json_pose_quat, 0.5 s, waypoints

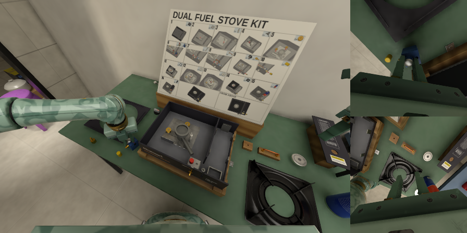R 334 -426 257, 0 -1 -100, 34 -94 1, 32. L 424 204 59, 1 0 -100, 33 -94 0, 21. Base. Head 0 50. Camera 153 0 545, 64 0 -76, 0 -100 0
{"right": {"position": [0.334, -0.426, 0.257], "rotation": [0.003, 0.985, 0.173, 0.001], "gripper": 0.032}, "left": {"position": [0.424, 0.204, 0.059], "rotation": [0.000, 0.986, 0.166, 0.003], "gripper": 0.021}, "base": [0.000, 0.000, 0.000], "head": [0.000, 0.870]}

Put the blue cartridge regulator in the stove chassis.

{"left": {"position": [0.424, 0.204, 0.067], "rotation": [0.001, 0.986, 0.165, -0.002], "gripper": 0.000}}
